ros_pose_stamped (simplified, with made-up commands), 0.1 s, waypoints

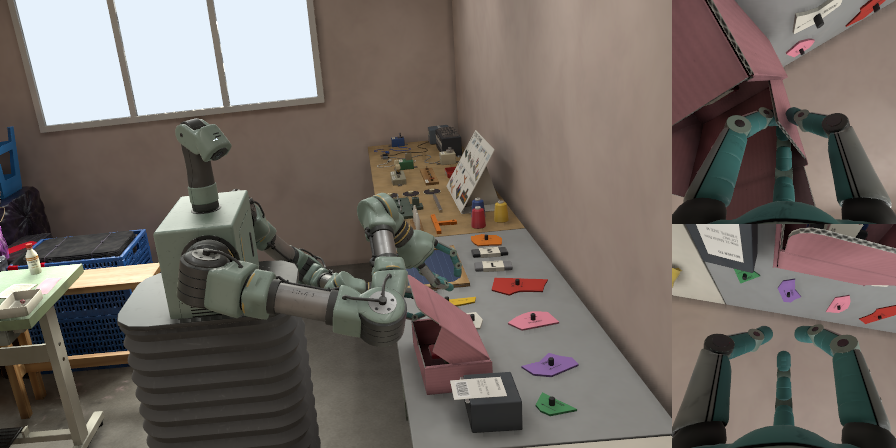R 562 -37 286, 64 5 -77, 22 94 25, 30, tips 0 -23 146, 20 11 147, -20 11 147. L 538 167 123, 95 1 -31, -1 100 -1, 1, tips 0 11 145, 5 -4 144, -6 -4 144. Base. Camera 362 -1460 934, -3 95 -32, 99 -1 -11
right_pose: {position: {x: 0.5622, y: -0.0375, z: 0.2857}, orientation: {x: 0.148, y: 0.929, z: 0.082, w: 0.329}}
right_gripper: {position: 0.0297}
right_thumb: {thumb_x: 0.0000, thumb_y: -0.0234, thumb_z: 0.1464}
right_index: {index_x: 0.0196, index_y: 0.0113, index_z: 0.1467}
right_middle: {middle_x: -0.0196, middle_y: 0.0110, middle_z: 0.1468}
left_pose: {position: {x: 0.5380, y: 0.1666, z: 0.1235}, orientation: {x: -0.008, y: 0.808, z: 0.000, w: 0.589}}
left_gripper: {position: 0.0006}
left_thumb: {thumb_x: 0.0000, thumb_y: 0.0109, thumb_z: 0.1452}
left_index: {index_x: 0.0052, index_y: -0.0036, index_z: 0.1438}
left_middle: {middle_x: -0.0065, middle_y: -0.0041, middle_z: 0.1443}
base: {forward: 0.0000, left: 0.0000, turn_left: 0.000}

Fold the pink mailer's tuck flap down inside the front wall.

right_pose: {position: {x: 0.5269, y: 0.0518, z: 0.2563}, orientation: {x: 0.215, y: 0.930, z: 0.075, w: 0.290}}
right_gripper: {position: 0.0288}
right_index: {index_x: 0.0191, index_y: 0.0106, index_z: 0.1458}
right_middle: {middle_x: -0.0195, middle_y: 0.0110, middle_z: 0.1468}
left_pose: {position: {x: 0.5397, y: 0.1688, z: 0.1207}, orientation: {x: -0.006, y: 0.811, z: 0.004, w: 0.585}}
left_gripper: {position: 0.0000}
left_thumb: {thumb_x: 0.0000, thumb_y: 0.0048, thumb_z: 0.1417}
left_index: {index_x: -0.0017, index_y: 0.0012, index_z: 0.1396}
left_middle: {middle_x: 0.0016, middle_y: 0.0008, middle_z: 0.1393}
base: {forward: 0.0000, left: -0.0001, turn_left: 0.000}
